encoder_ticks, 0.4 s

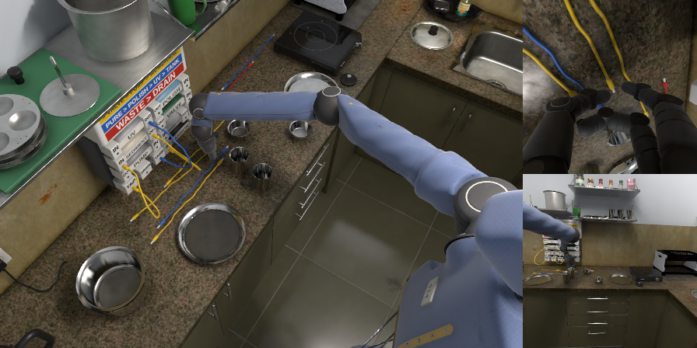R joints 69 43 -76 57 -76 -35 150, 940 -606 54, 13 -37 -92, 61 -70 36, 0, tips 0 -10 169, 15 29 178, -15 -25 118. Torso joints 859. Base. Camera 414 370 1502, 17 -53 -83, -95 -30 0
2828,2532,1185,2694,1180,1644,3752,0,0,-10,169,15,29,178,-15,-25,118,859,0,0,2048

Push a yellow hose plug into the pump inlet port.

2822,2527,1180,2686,1191,1636,3746,0,0,-10,169,15,28,178,-15,-25,118,859,0,0,2048
